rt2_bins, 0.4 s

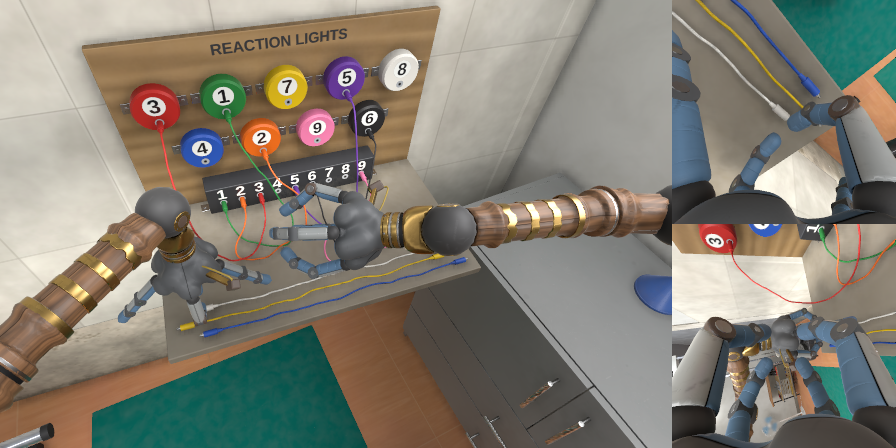R 630 86 240, 52 78 -34, -72 20 -66, 55, tips 0 -37 179, 38 0 179, 0 38 179, -37 0 178. L 662 282 42, 0 1 -100, -100 -1 0, 20, tips 0 20 162, 143 0 160, 0 -20 162, -146 0 158. Base. Camera 169 184 821, 60 -24 -77, -33 -94 4

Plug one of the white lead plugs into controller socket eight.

0 128 128 128 128 128 128 183 128 128 128 128 128 128 128 128 128 128 128 128 128 128 126 128 128 128 229 128 128 128 128 128 128 128 128 128 128 128 128 128 128 128
